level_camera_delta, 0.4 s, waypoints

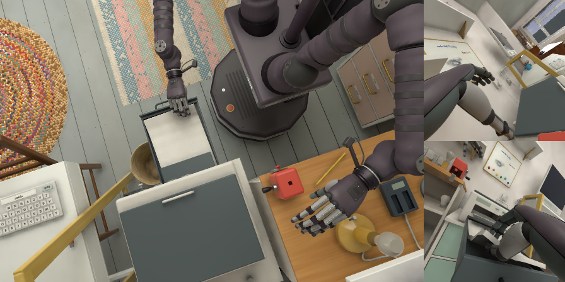R -105 1140 306, 24 68 -70, 0 -72 -70, 7, tips 15 28 140, 21 50 138, 4 50 140, -12 46 134, -27 49 120. L 246 752 -57, -57 71 -42, 57 71 42, 114, tips 15 25 137, 21 -109 141, 4 -109 140, -13 -110 136, -28 -111 118. Camera 1201, 0 99 16, 100 0 0

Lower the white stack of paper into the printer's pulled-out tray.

R499497503501500500501t500498500i500502500m500502500r500502500l500502500 L500500500t500500500
